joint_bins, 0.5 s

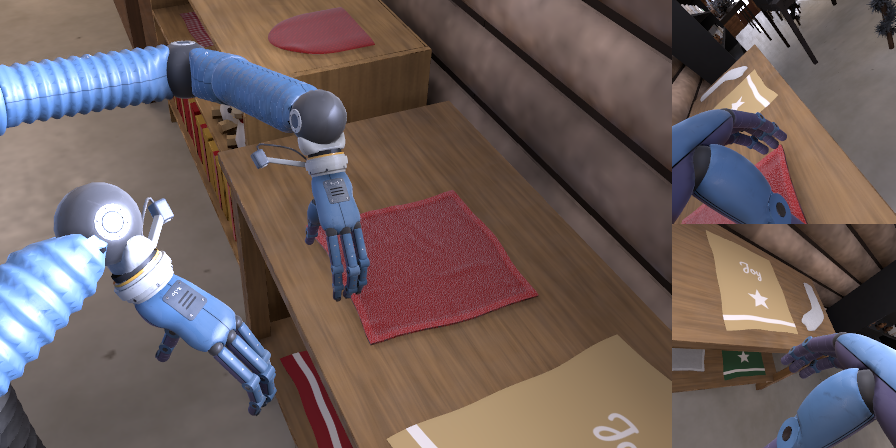R joints 102 25 -76 104 -120 95 -106, 750 36 997, 0 0 -100, 100 0 0, 116, tips 15 -27 139, 23 111 142, 6 111 142, -11 111 137. L joints 73 63 -52 103 92 -68 -8, 750 369 876, -4 -9 -100, -72 69 -4, 116, tips 15 27 139, 23 -111 142, 6 -111 142, -11 -112 137. Torso joints 225. Camera 1100 -407 1710, -29 69 -66, 92 39 0

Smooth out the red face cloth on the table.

128 128 128 128 128 128 128 255 128 128 128 128 128 128 128 128 128 128 128 128 168 128 71 115 145 148 110 255 128 128 128 128 128 128 128 128 128 128 128 128 129
